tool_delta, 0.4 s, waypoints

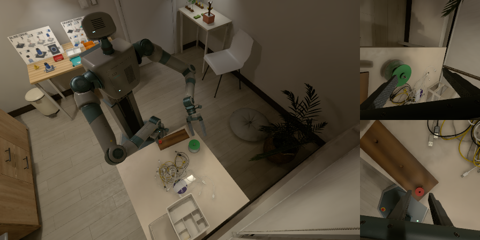R -191 1227 633, 0 100 0, -46 0 -89, 48. L 121 1136 628, 30 64 -70, 57 -71 -41, 128. Base. Camera 1290, -2 83 56, 100 2 0

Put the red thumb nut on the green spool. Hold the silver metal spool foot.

R500500500 L506472491490507582500 B500500500
